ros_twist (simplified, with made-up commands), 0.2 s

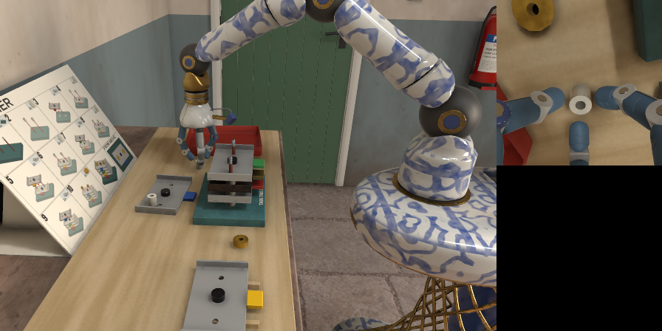R 597 -161 46, 0 0 -100, 70 72 0, 29, tips 0 -22 146, 20 12 147, -19 11 147. Base. Camera 440 758 487, 3 -89 -45, -100 -4 2

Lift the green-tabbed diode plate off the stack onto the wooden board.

twist: {linear: {x: -0.015, y: 0.029, z: 0.183}, angular: {x: 0.00, y: 0.00, z: 0.17}}
gripper: {position: 0.040}
thumb: {thumb_x: 0.000, thumb_y: 0.000, thumb_z: 0.000}
index: {index_x: 0.000, index_y: 0.000, index_z: 0.000}
middle: {middle_x: 0.000, middle_y: 0.000, middle_z: 0.000}
cmd_vel: {linear: {x: 0.000, y: 0.000}, angular: {z: 0.00}}
